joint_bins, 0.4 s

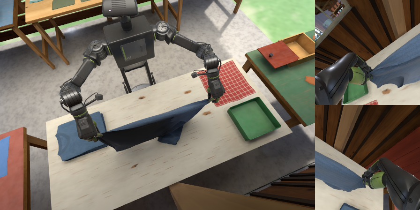R joints 83 45 -40 83 57 -96 23, 589 -330 402, 7 1 -100, 100 -2 7, 0, tips 15 37 125, 24 49 125, 6 51 127, -10 41 63, -21 40 57. L joints 70 45 -38 91 51 -91 26, 594 303 318, 7 1 -100, -100 0 -7, 0, tips 15 -35 125, 25 -49 125, 6 -51 125, -10 -43 56, -22 -42 51. Torso joints 441. Base. Camera 886 -105 1138, -42 12 -90, 36 93 -4

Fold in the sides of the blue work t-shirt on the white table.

131 129 129 122 128 126 121 0 128 128 128 128 128 128 128 128 128 128 128 128 128 128 128 129 128 127 128 128 128 128 0 128 128 128 128 128 128 128 128 128 128 128 128 128 128 128 128 128 128 128
